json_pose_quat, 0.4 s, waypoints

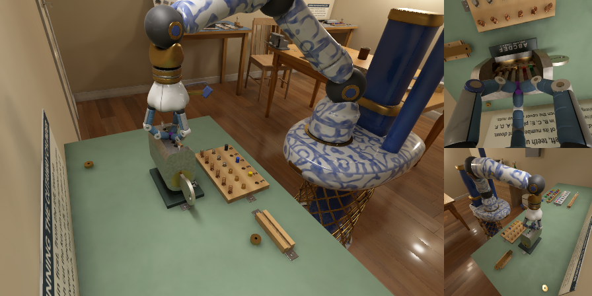R 597 -62 167, 0 0 -100, 65 76 0, 7, tips 0 -12 132, 11 6 132, -9 6 132. Base. Camera 767 443 514, -44 -69 -58, -87 49 7
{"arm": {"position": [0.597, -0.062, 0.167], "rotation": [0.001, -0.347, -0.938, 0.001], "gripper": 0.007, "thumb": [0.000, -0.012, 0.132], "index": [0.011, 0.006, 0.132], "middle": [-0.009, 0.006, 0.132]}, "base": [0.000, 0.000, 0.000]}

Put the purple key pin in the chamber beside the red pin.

{"arm": {"position": [0.597, -0.062, 0.165], "gripper": 0.014, "thumb": [0.000, -0.016, 0.131], "index": [0.014, 0.007, 0.131], "middle": [-0.012, 0.007, 0.132]}}
